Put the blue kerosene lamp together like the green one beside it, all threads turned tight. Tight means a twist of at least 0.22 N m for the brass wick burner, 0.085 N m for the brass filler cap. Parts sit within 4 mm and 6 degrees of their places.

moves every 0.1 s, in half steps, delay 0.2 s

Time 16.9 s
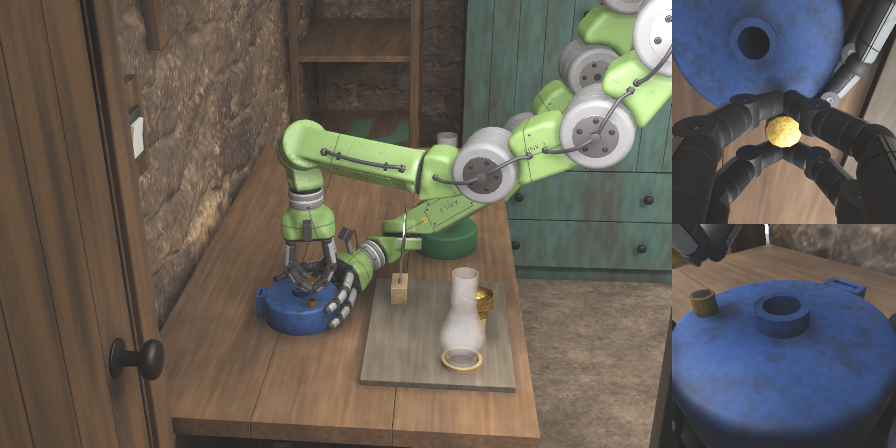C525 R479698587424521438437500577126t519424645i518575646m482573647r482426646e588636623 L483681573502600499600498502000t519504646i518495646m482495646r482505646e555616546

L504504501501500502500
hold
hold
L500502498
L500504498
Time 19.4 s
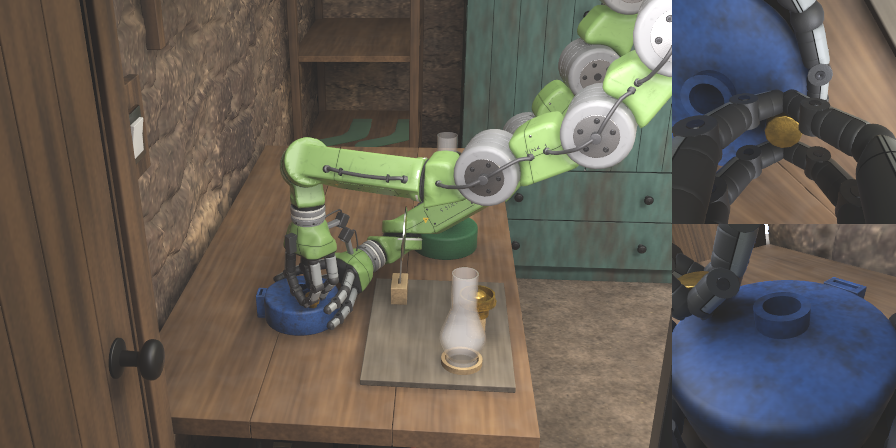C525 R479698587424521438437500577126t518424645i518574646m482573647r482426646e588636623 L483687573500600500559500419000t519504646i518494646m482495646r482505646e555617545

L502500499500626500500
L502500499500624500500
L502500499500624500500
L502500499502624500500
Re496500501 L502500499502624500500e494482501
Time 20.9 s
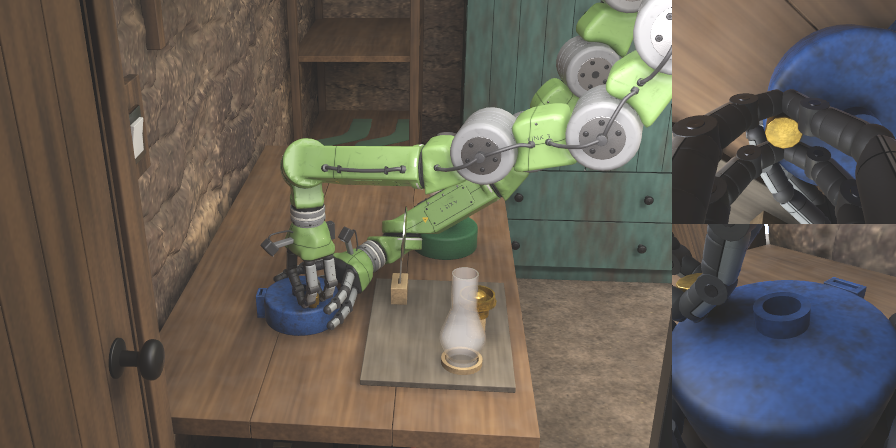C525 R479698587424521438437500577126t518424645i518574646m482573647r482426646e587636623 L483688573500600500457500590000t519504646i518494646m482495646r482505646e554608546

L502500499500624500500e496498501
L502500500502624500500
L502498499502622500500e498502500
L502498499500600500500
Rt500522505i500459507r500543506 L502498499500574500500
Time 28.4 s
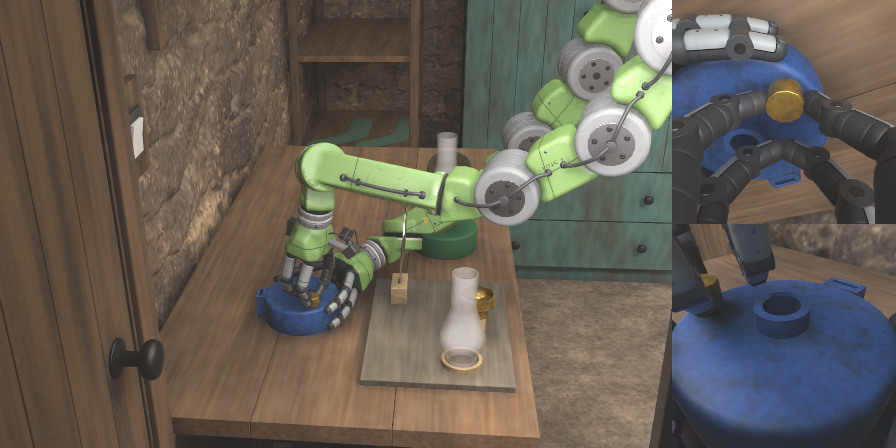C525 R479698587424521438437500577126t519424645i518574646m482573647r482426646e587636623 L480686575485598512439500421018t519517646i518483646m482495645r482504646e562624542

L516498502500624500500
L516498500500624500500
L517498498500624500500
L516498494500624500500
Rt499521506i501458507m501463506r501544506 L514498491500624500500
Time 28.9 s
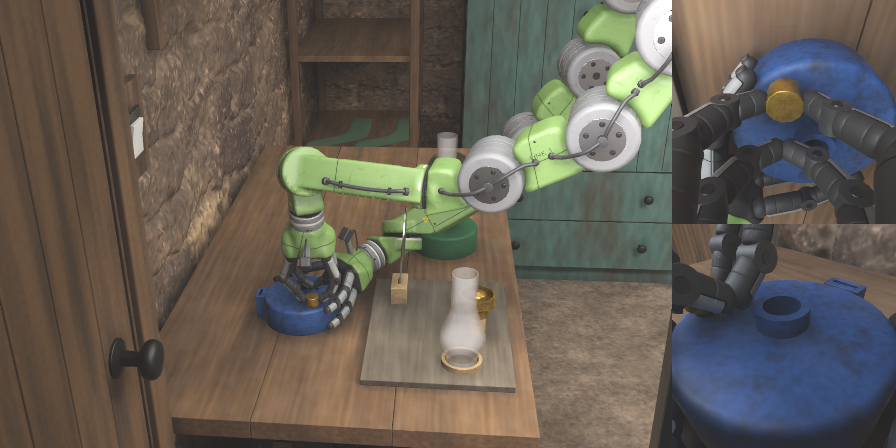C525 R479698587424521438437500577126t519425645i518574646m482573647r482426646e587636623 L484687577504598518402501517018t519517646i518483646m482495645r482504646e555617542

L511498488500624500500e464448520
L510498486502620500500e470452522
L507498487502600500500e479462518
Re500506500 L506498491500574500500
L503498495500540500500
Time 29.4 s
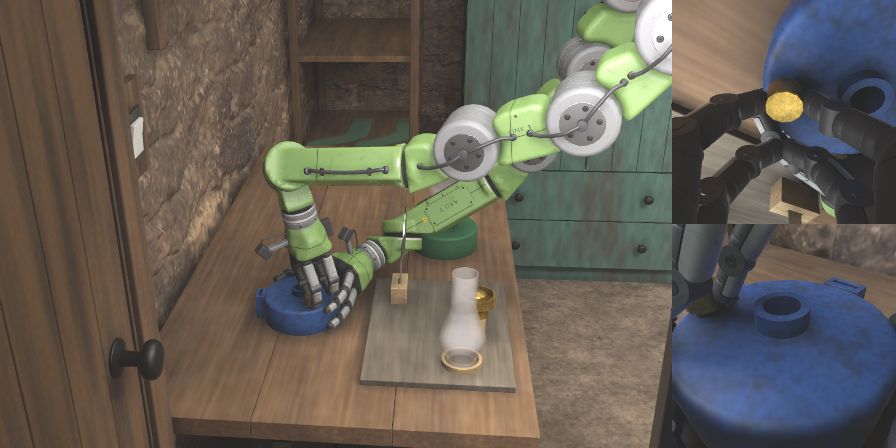C525 R479698587424521438437500577126t518424645i518574646m482573647r482426646e587636623 L487687574518598505470501595018t519517646i518483646m482495645r482504646e547606546

hold
L502498499500502500500
hold
hold
L503498497500522502500
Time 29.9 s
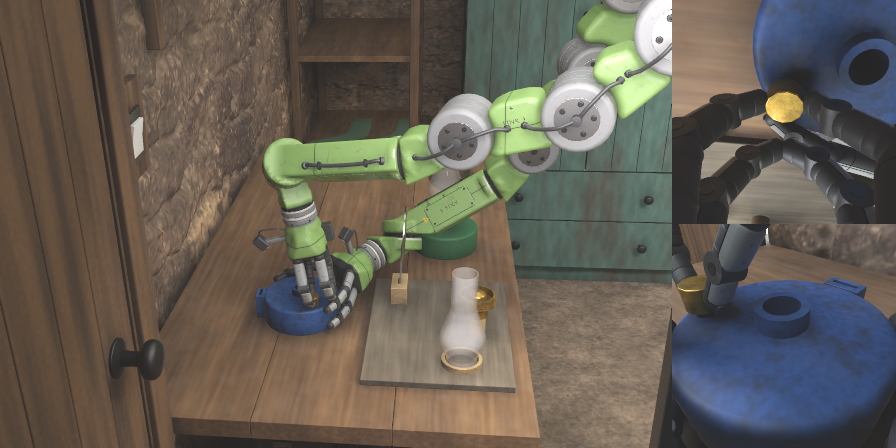C525 R479698587424521438437500577126t518424645i518574646m482573647r482426646e588636623 L487687573519598499504501600018t519517646i518483646m482495645r482504646e545603548

L503498495500544502500
L502498492502550500500e499498506
L501498494502542500500
L503498497500526500500
hold
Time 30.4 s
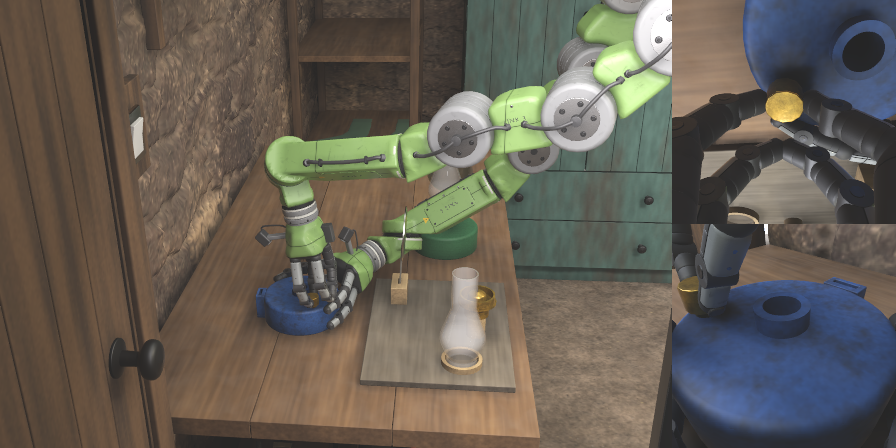C525 R479698587424521438437500577126t518424645i518574646m482573647r482426646e588637623 L487687572518598494527501596018t519517646i518483646m482495645r482504646e545603549

hold
L502498499500512500500
L501498496500524500500
L501498496500528500500
L503498497502524500500
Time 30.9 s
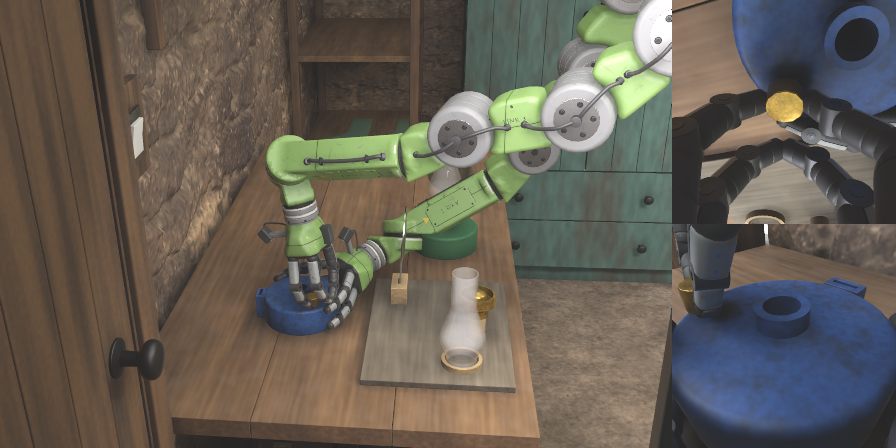C525 R479698587424521438437500578126t518424645i518574646m482573646r482426646e588637623 L487687571517598492540501592018t519517646i518483646m482495645r482504646e546603550

L503498497502516500500
hold
hold
Li501533483
Li501533483
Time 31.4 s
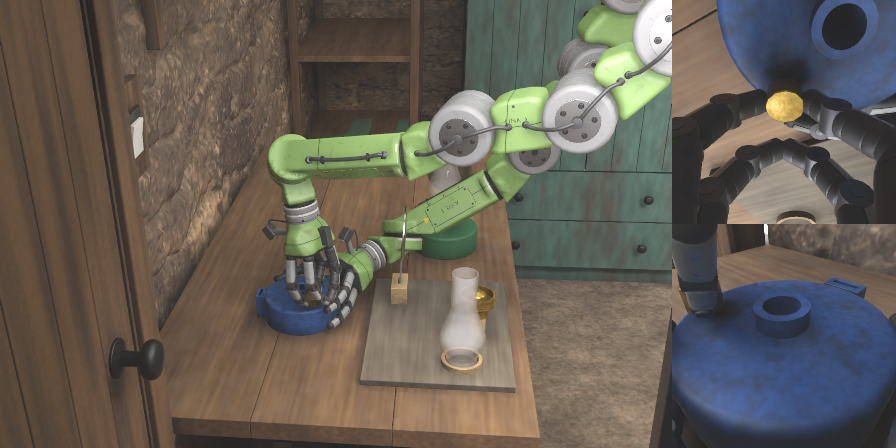C525 R479698587424521438437500578126t518424645i518574646m482573647r482426646e588637623 L487687571515598489555500584018t520517646i518483646m482495645r482504646e546603550

Li501533483
L504496499i502533483
Li502533483
Li502533483
Li502533482
Li502533482
Lt499489496i501518493m500515492r500485492
Lt500501500i500501500m500501500r500499500
Li500499500m500499500r500501500
Lt500501500i500499500m500499500r500501500
Lt500502499i500499499m500499499r500501499
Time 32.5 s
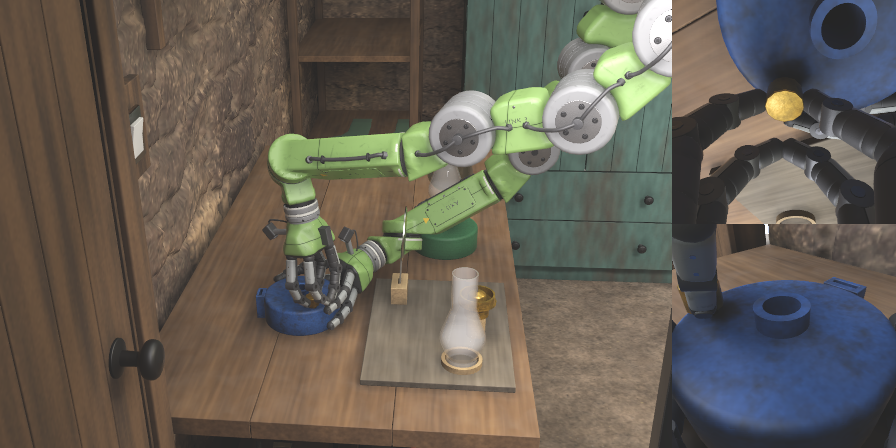C525 R479698587424521438437500577126t518424645i518574646m482573647r482426646e588637623 L487686571515598489555500584020t520518646i518482647m482493646r482506646e546603550

Lt500503499i500498499m500498499r500502499
Lt500509500i500492499m500487500r500513500
Lt499508501i500491500m500484501r500517501
Lt499504501i500494500m500485501
Lt499499500i500500501r500509500
L504480499500498500500t500503500i500497500m500492500r500509500
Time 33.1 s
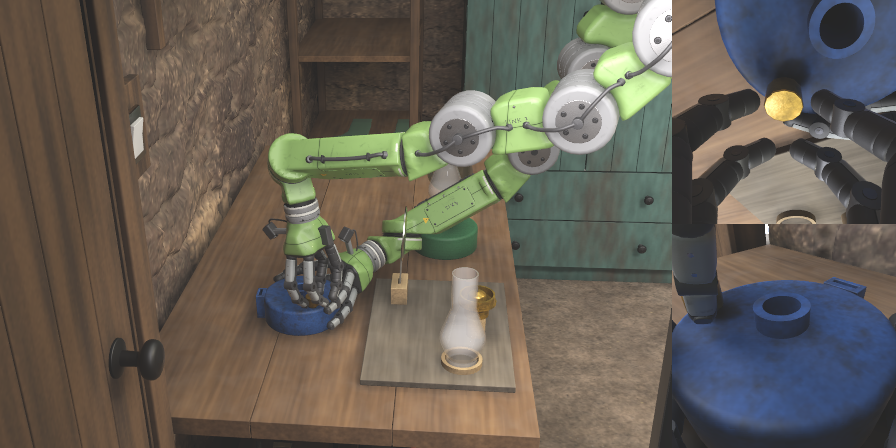C525 R479698587424521438437500577126t518424645i518574646m482573647r482426646e588637623 L487686571515598489555500584035t519526646i518475646m482484646r482516646e546603550

Rt500520505r500545506 L507448498500496502500t500509500i500492500m500488500r500512500
L524426495497478503500t500515500i500486500m500484500r500516500
L551424492494450507500t500514500i500486500m500485500r500516500
L579432488493426511500i500490500r500511500
L600448485493408513500
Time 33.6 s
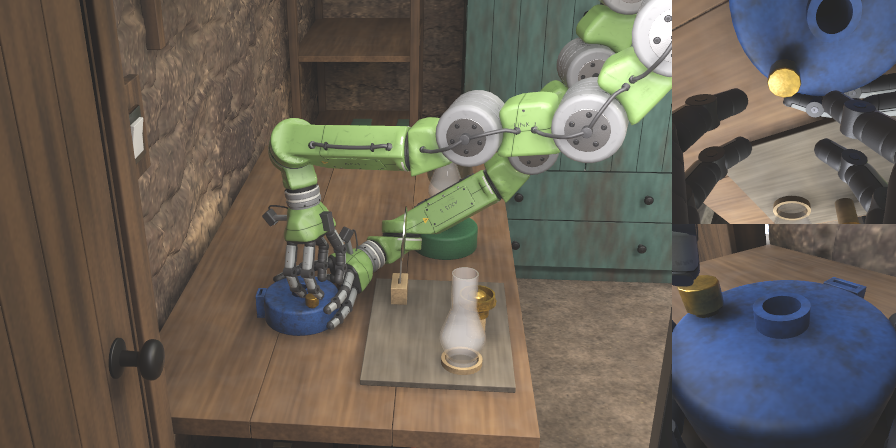C525 R479698587424521438437500577126t518424645i518574646m482573647r482426646e588637623 L488678570514598490550502587052t519534646i518467647m482467647r482533647e550603548

L613462484491396512500
L617474483491390512500
L617480485493388511500m500499500
L619482483496388509500
L619484483498388510500e605520455
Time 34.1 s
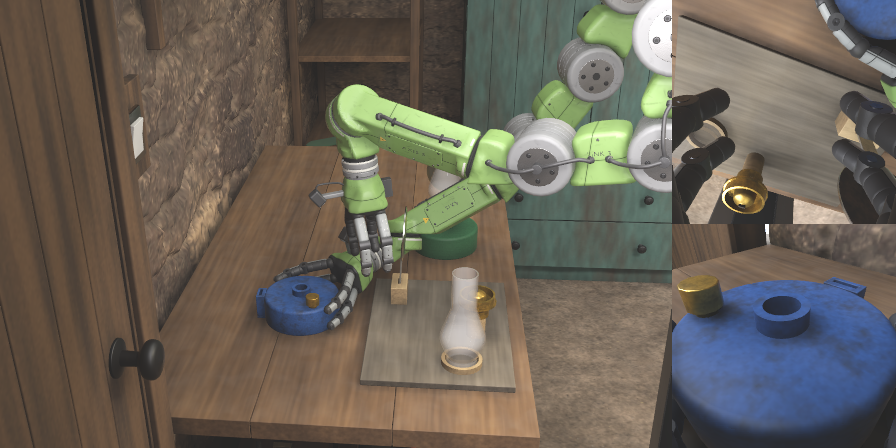C525 R480698587424521438437500577126t518424645i518574646m482573647r482426646e588637623 L512665567508599494471508595070t519543646i518457647m482457647r482543647e577613539

L619488483498388508500e606510451
L619496485501390506500e602512450
L612518486501398504500e593528448
Re496496501 L596538486501414502500
L560552492502446500500
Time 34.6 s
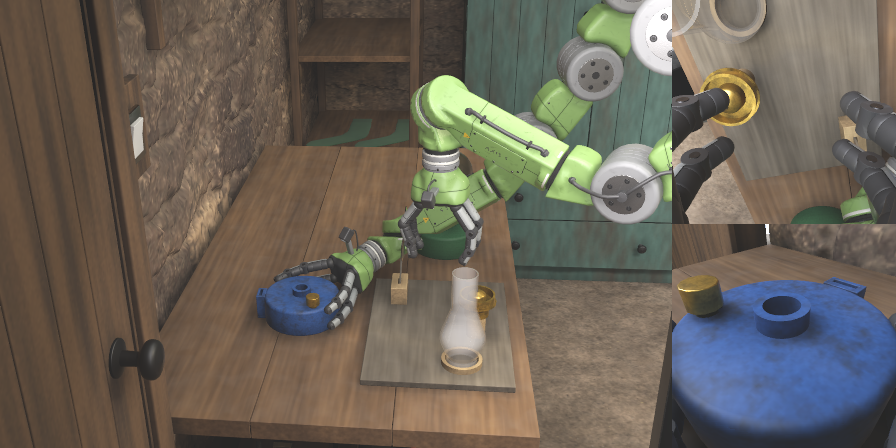C525 R480698587425521438436500577126t518424645i518574646m482573647r482426646e587636623 L542661563501600499404502529071t519543646i518457647m482457647r482543647e605619527

L526550496500476500500
L508534500
L504514501500498498500
hold
L502500499500500500500
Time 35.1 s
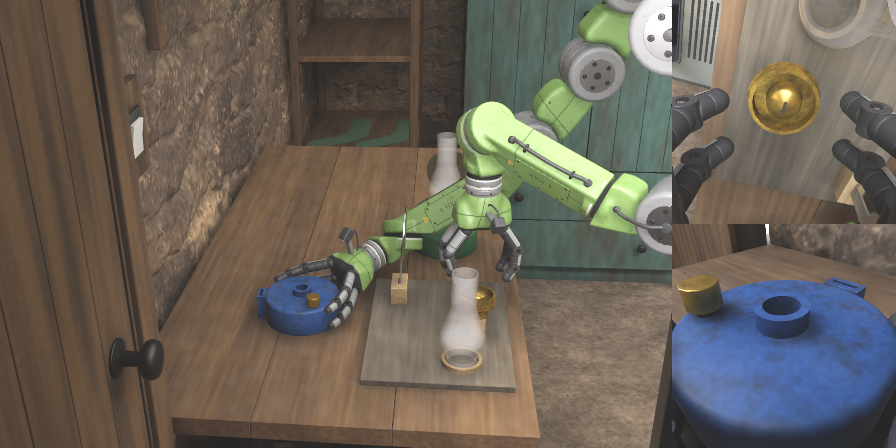C525 R480698587424521438437500577126t518424645i518574646m482573647r482426646e587636623 L555671562500600500401500487071t519543646i518457647m482457647r482543647e617627520

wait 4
L502500500
hold
hold
L500520500t500499500i500501500m500501500r500499500
L500540500t500495500i500505500m500505500r500495500
L500548500
L502544500t500495500i500505500m500505500r500495500
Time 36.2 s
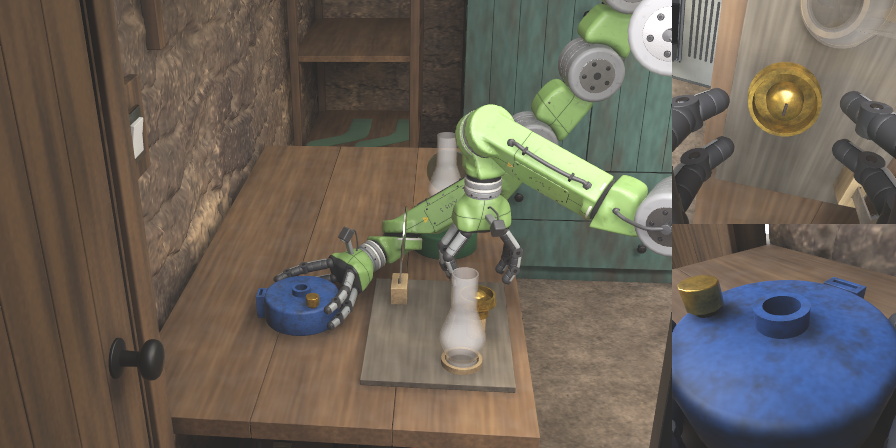C525 R480698587424521438437500577126t518424645i518574646m482573647r482426646e587636623 L555673562500600500401500486070t519543646i518457647m482457647r482543647e617628520

L502528500i500504500m500504500r500496500
Lt500493499i500511499m500511499r500489499
Lt500498500i500503500m500503500r500497500
Lt500498500i500502500
Lt500496500i500504500m500504500r500496500
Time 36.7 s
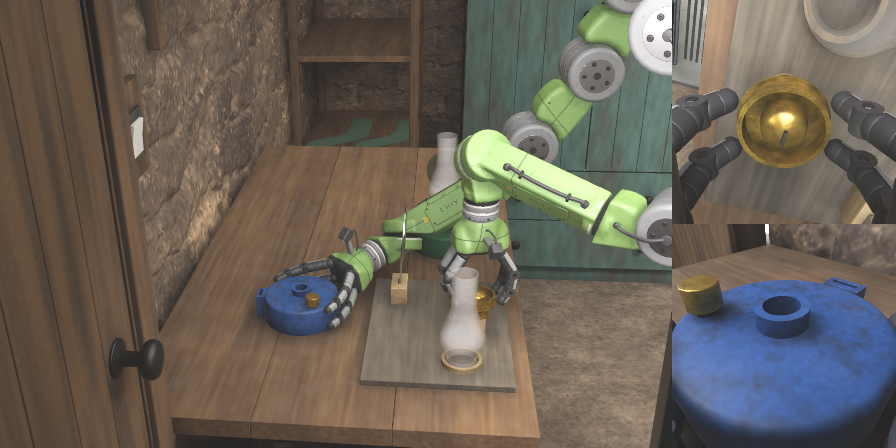C525 R479698587424521438437500577126t518424645i518574646m482573647r482426646e587636623 L555682562500600500401500486057t519537646i518464647m482464646r482536647e618631519

Lt500496500
Lt500496500i500505500m500505500r500495500
Lt500501500i500499500m500501500r500500501
Lt500495500i500508499m500507499r500493499
Lt500490498i500516496m500515496r500484496
Lt500485496i500522494m500521494r500478493
Lr500479494
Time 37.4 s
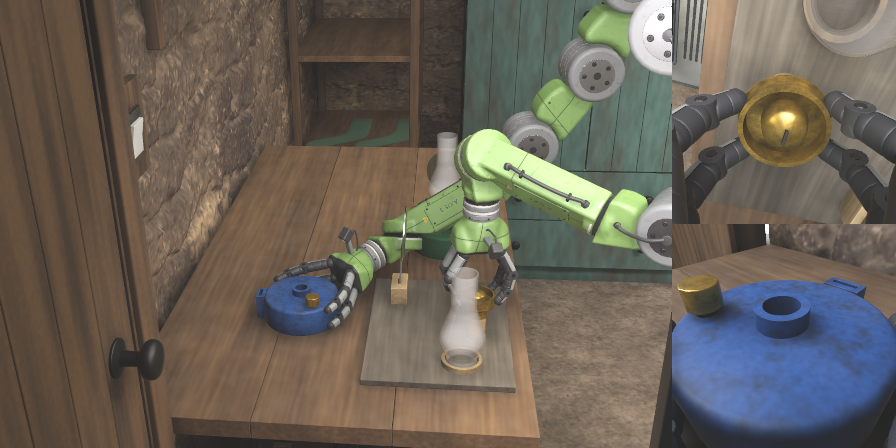C525 R480698587424521438437500577126t518424645i518574646m482573647r482426646e587636623 L555682562500600500401500486046t519532647i518469647m482470646r482531647e618631519

hold
hold
L502482499
L502464499
L502454500500496500500
L502454500500488500500
